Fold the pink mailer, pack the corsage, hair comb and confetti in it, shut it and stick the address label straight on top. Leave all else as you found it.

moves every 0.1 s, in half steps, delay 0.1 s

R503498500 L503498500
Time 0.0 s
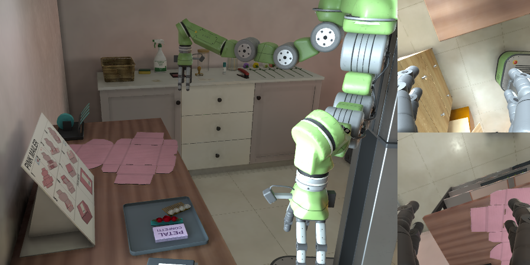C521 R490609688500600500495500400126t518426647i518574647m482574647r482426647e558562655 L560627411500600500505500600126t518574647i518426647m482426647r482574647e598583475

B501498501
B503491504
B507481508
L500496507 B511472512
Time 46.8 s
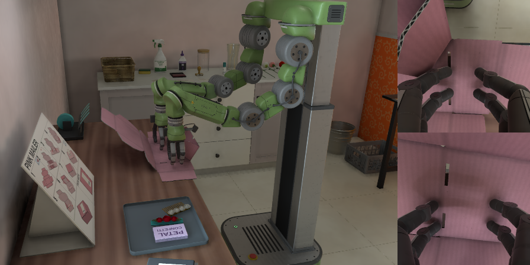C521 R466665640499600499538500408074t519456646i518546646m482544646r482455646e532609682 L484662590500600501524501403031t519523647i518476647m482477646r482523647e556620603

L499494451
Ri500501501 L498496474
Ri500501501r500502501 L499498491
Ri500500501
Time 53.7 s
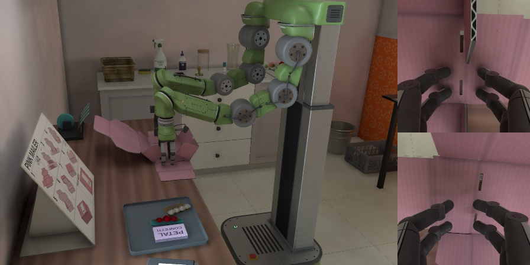C521 R465659656500600500532500405024t519480646i518520646m482520646r482474646e534608688 L475665598500600499521499402038t518527648i518473647m482473648r482527648e550617606

Rt500497501i500503501m500503501r500501501 Li500498501m500497501r500496499
R502496503i500504501r500502501 L508516504i500500501m500498500
R504488509498502501500 L514532505502498499500m500499500
R515478531498506501500 L516538505i500501501m500499500
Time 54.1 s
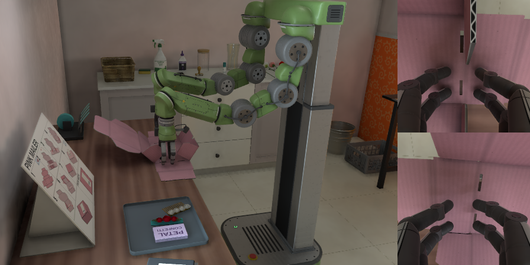C521 R466658656499600500531500405029t519477647i518522647m482523647r482476646e535608689 L475665599499600500522500402033t518523647i518475646m482474647r482523647e551617606

R531472559500510500500 Li500500501m500499501
R541468577499512498500
R545464581500512497500 Lt500499500i500501501m500500501
R556470570500510497500 Lm500501500
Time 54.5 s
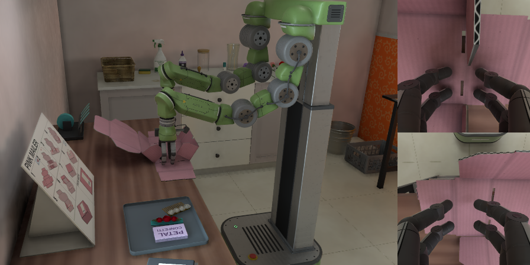C521 R473651671499600499524499403030t519477647i518523647m482523647r482477646e544607696 L475665599498600500523500403033t518524646i518475646m482475647r482524647e551617606

R573480553502506496500 Lr500499500
R587490538e573504526
R593494529504500495500 Lt501498501i500501502m500501501r500498500
R583512516 Lt501497501i500502502m500502501
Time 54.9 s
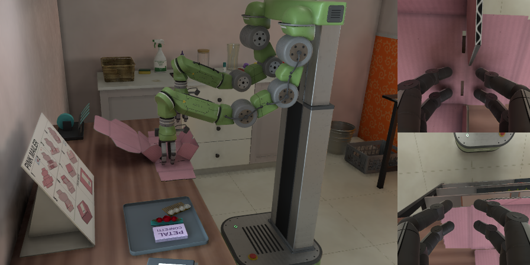C521 R490648681500600500521500402030t519477647i518523647m482523647r482477646e560607703 L475665599499600500523500403033t518524646i518475646m482475647r482524646e551618606

R565534504500500497500
R539562489498500501500
R515582477499500506500 Li500502501m500503500r500501500
R477570472499494506500 Lt501496500r500501500
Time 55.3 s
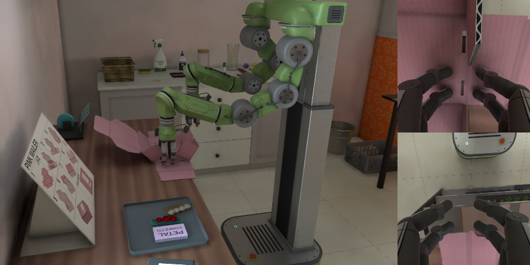C521 R500659679499600499521500402030t519477647i518523647m482523647r482477646e570614706 L475665599499600500522500403032t518524647i518476647m482476647r482522646e550618606

R438536476499488506500 Li500503501
R425510485501474504500 L516538501
R438502493501460502500 Lt501496499m500503499
R449500495501448502500
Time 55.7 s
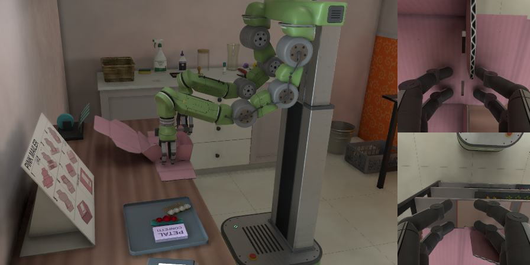C521 R487664676497600499539500408030t519477647i518523647m482523647r482477646e559618702 L475665599499600500522500403032t519524647i518476647m482476647r482523647e550618606

R452500493501442502500m500499500 Lt500496499
R453500483503444500500 Lm500502500
R450498469503454500500m500499499 Lm500499500
R451498464501490502500
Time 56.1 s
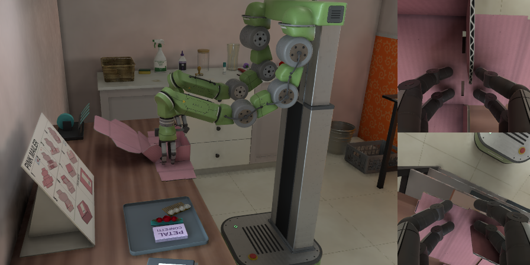C521 R478664674497600499568501427030t519477647i518523647m482523647r482477646e552618700 L475665599499600500523500403031t519524647i518476646m482479646r482523646e550618606

R456498463500542500500
R462496466500578497500 Lt500495500i500503502
R471494467499592496500
R486492461500588497500
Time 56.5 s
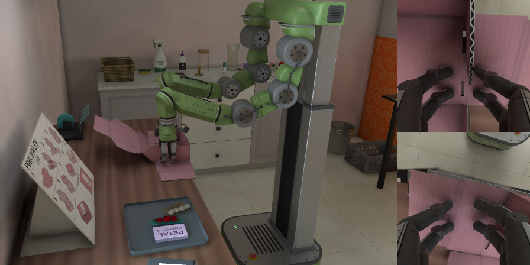C521 R469664666499600500533500406030t519477647i518523647m482522646r482477646e540613694 L475665599499600500523500403031t519523647i518476646m482478646r482523646e550617606

R505490449499572498500m500501501e490482480
R522490442500552500500e503490480
R530494443500532500500e511496482 Li500504501
R536502444500506500500
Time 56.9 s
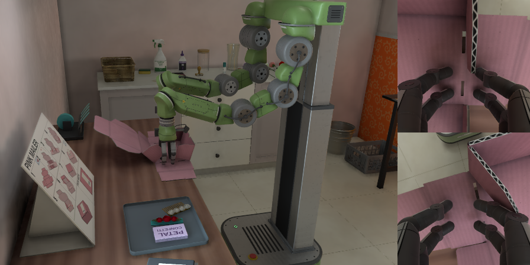C521 R471662656499600500495500400030t519477647i518522647m482523647r482477646e539610691 L475665599500600500523500403031t519523647i518476647m482477646r482523646e550617606

R539508449500480500500i500501500
R537512458500464500500 Lt500496499
R533512471499458498500
R523508483499468498500 Li500505501
